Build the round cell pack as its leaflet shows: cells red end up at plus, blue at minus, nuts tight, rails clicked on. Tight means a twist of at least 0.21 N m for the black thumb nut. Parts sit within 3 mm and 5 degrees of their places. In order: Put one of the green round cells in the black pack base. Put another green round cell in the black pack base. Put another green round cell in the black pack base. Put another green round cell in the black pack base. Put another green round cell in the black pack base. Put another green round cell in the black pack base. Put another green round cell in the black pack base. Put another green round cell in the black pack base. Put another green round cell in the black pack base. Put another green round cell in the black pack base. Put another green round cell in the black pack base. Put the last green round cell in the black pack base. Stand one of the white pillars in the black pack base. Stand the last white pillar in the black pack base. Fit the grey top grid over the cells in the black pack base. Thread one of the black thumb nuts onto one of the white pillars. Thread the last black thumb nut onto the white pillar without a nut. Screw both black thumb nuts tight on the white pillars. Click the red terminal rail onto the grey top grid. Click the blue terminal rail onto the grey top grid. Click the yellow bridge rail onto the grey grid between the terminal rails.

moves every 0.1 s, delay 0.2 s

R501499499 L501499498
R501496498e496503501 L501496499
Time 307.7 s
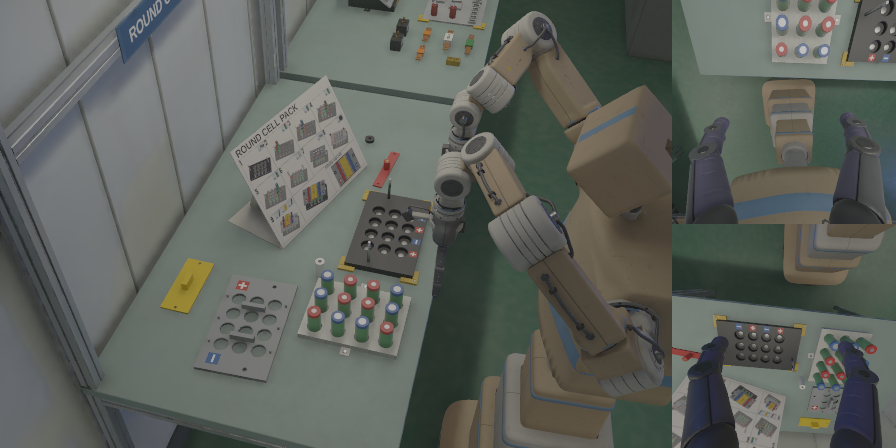C545 R569777553500600500481500402126t500426646i500574647e606699591 L552766486500600500519500598127t500575646i500426647e573690433

R501489498e492504504 L501490499e500492502
R501482499e492496503 L501482498e499485501
R501476499e496485500 L501476498e501480501
R502473498e499479498 L502474498e503479502
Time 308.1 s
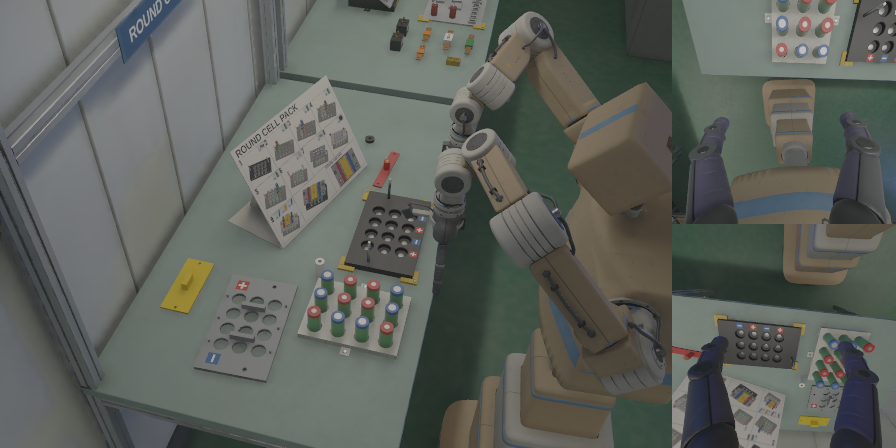C545 R569773553500600499481499402126t500426646i500574647e605698592 L552761486500600500519500598127t500575646i500426647e573686433

R502475498e500479498 L502475498e502479503
R501477499e499479499 L501477499e501480502
R501479499e498480499 L501479499e500481502
R501479499e499480499 L501479499e499481501
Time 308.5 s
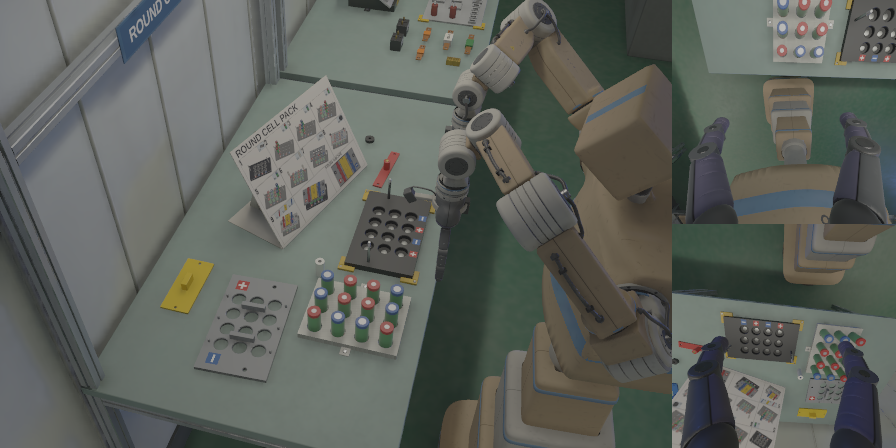C545 R569763553500600500481500402126t500426646i500574647e605689592 L552751486500600500519500598127t500575646i500426647e574677434

R501481498e498481499 L501482498e498482501
R501487498e497485500 L501488498e496486500
hold
hold
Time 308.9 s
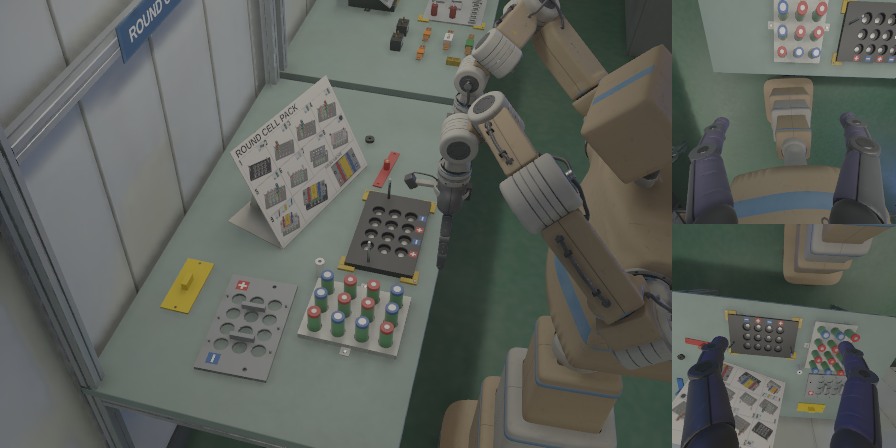C545 R569755553500600500481500402126t500426646i500574647e604681592 L552744486500600500519500598127t500575646i500426647e573669434

hold
hold
hold
B500499500
B502493499
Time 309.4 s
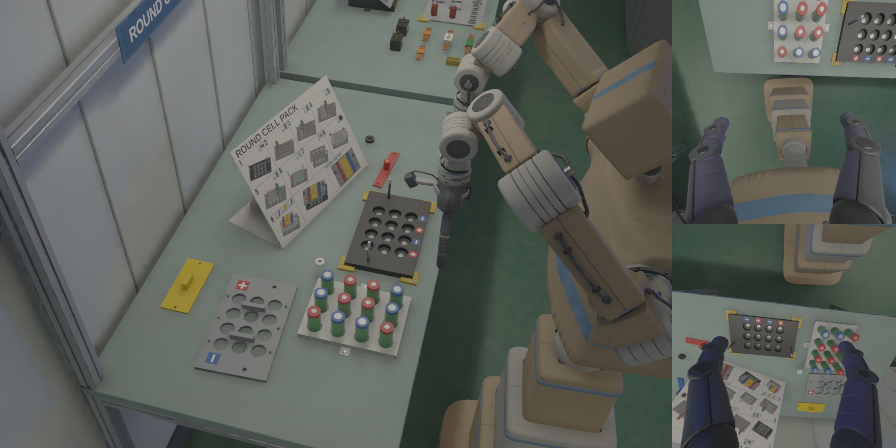C545 R569756553500600500481500402126t500426646i500574647e604681592 L552744486500600500519500598127t500575646i500426647e573669434

B506485498
B509476498
B511467497
B514459495
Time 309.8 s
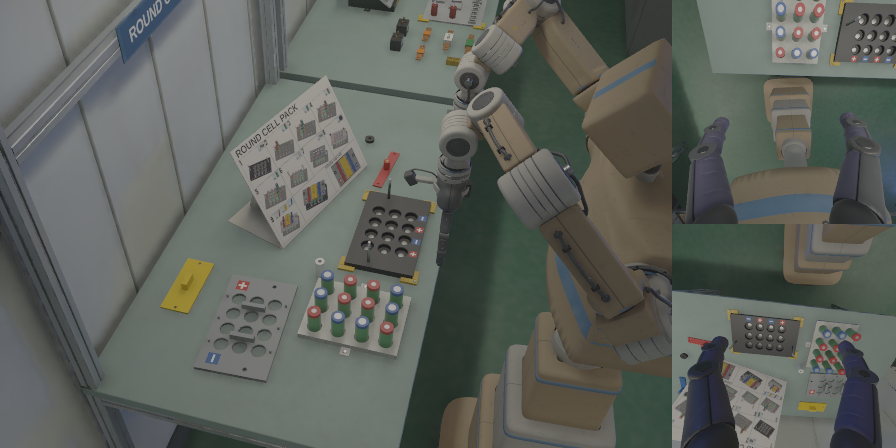C545 R568755557500600500480500402126t500426646i500574647e604681599 L551744490500600500520500598127t500575646i500426647e572669440

B516453495
B518446494
B520441494
B521439493
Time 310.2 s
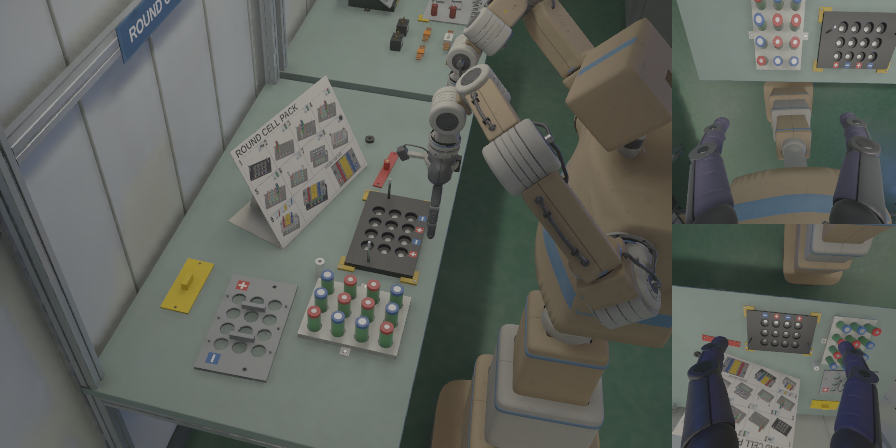C545 R567755582500600500479500402126t500426646i500574647e603681621 L549744515500600500521500598127t500575646i500426647e569669463

B522436493
B522434493
B522434493
B521438493
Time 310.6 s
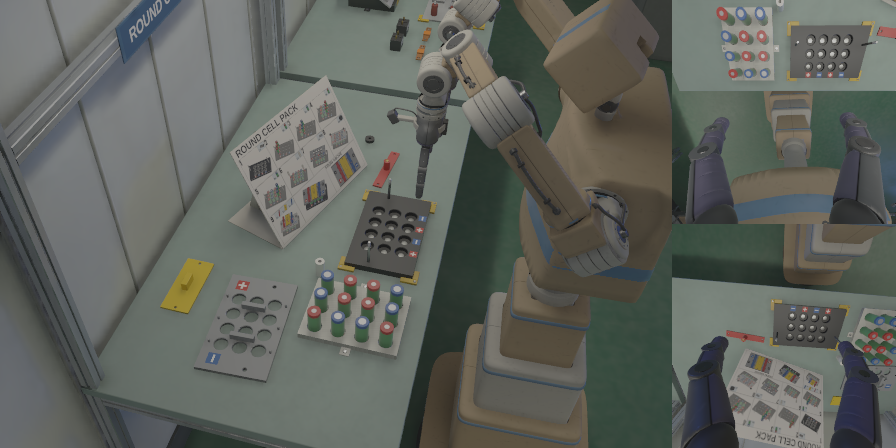C545 R565755608500600500477500403126t500426646i500574647e602681651 L546744542500600500523500597127t500575646i500426647e565669493

B520440494
B519444494
B517450494
B515457495
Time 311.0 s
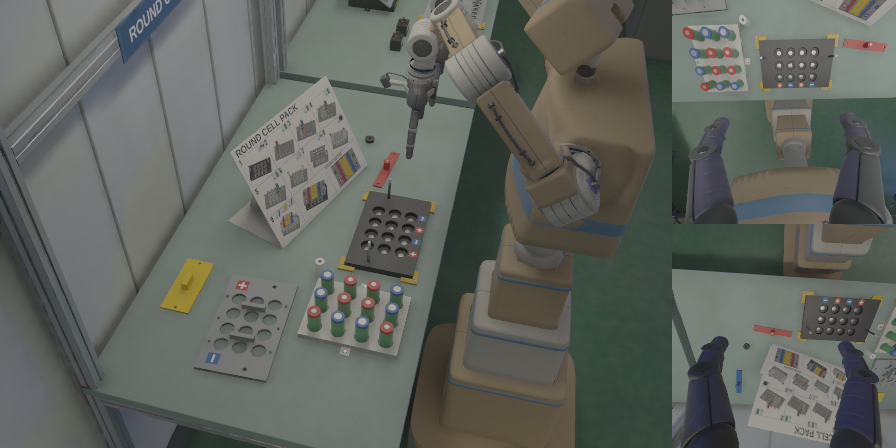C545 R564755641500600500475500403126t500426646i500574647e602680678 L544744576500600500525500597127t500575646i500426647e562668522

B512464496
B509473497
B507482498
B503491499
